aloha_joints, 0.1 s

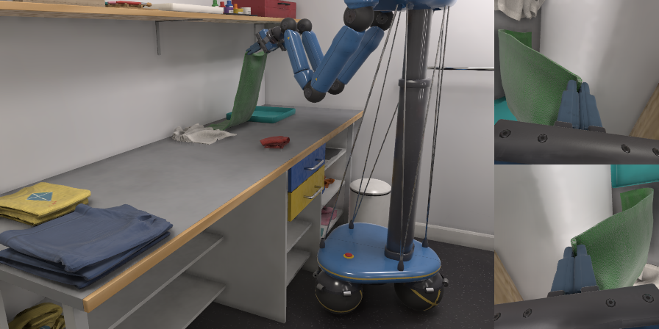R joints -16 27 130 -14 -98 -84, 617 -119 1195, 87 0 -49, -49 0 -87, 4. L joints -21 28 128 -18 -97 -82, 618 86 1196, 87 0 -49, 49 0 87, 4. Torso joints 668. Base. Camera -341 1951 1273, 45 -85 -29, -89 -46 -2
[-0.362, 0.492, 2.236, -0.315, -1.688, -1.426, 0.05, -0.275, 0.476, 2.271, -0.239, -1.703, -1.465, 0.05, 0.668, 0.000, 0.000, 0.000]

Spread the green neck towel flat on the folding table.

[-0.387, 0.402, 2.304, -0.330, -1.707, -1.408, 0.03, -0.295, 0.380, 2.344, -0.253, -1.710, -1.451, 0.03, 0.669, 0.000, 0.000, 0.000]
